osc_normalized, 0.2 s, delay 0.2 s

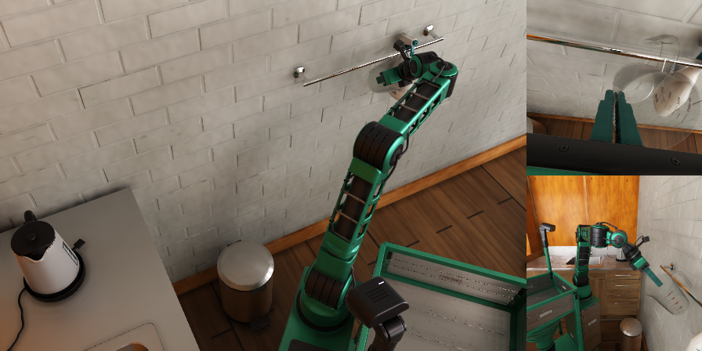R 265 -758 275, 42 -53 -74, -73 -68 7, 5. Camera 223 696 1442, 20 -60 -77, -95 -32 1

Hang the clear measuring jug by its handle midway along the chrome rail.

[0.058, -0.061, -0.123, 0.027, 0.039, 0.003, 0.94]
